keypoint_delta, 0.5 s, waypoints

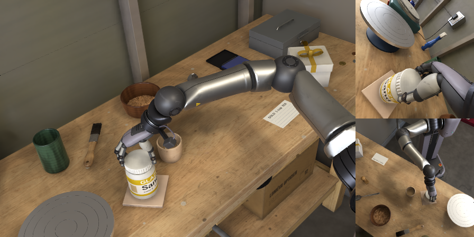R -165 721 707, -1 100 0, -100 -1 1, 65, tips 14 1 105, 18 78 106, 3 79 105, -11 74 102. Camera 1724, -6 64 77, 100 9 0

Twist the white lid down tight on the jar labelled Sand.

R500511500486499487518500513t500546491i499472498m500484498r501492500
